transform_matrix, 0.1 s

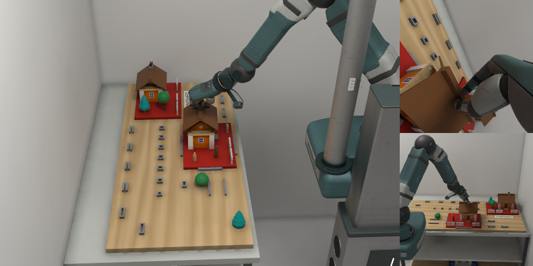R 368 492 159, 47 4 -88, 1 100 5, 1, tips 15 35 124, 16 57 126, 7 45 63. Base. Camera -1079 539 1118, 81 -3 -59, -4 -100 -1
matrix: -0.880 0.005 0.475 0.368 0.029 0.999 0.043 0.492 -0.474 0.052 -0.879 0.159; gripper: 0.001; thumb: 0.015 0.035 0.124; index: 0.016 0.057 0.126; middle: 0.007 0.045 0.063
base: 0.000 0.000 0.000

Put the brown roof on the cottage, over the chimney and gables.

matrix: -0.881 0.003 0.474 0.368 0.028 0.999 0.045 0.492 -0.473 0.053 -0.880 0.153; gripper: 0.000; thumb: 0.016 0.042 0.121; index: 0.017 0.049 0.123
